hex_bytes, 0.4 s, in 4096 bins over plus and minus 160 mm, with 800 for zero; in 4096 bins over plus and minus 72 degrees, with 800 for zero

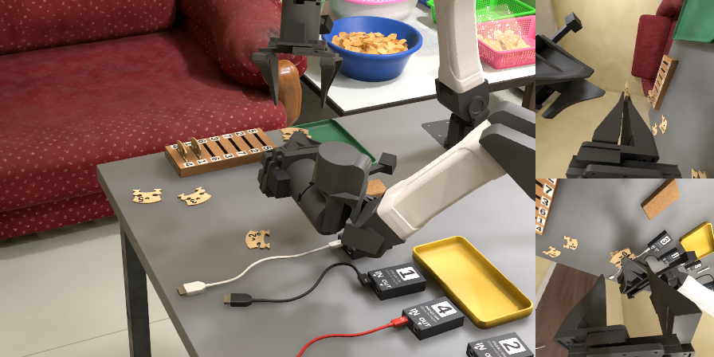R 63 615 1205, -4 92 -39, 98 -4 -19, 68. L 65 670 1183, -42 -10 90, -13 99 5, 3. Camera 797, 1 53 85, 100 -2 0

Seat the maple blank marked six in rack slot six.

8137D17217BF72EC3617D7CF70F84486878D8BBFFF
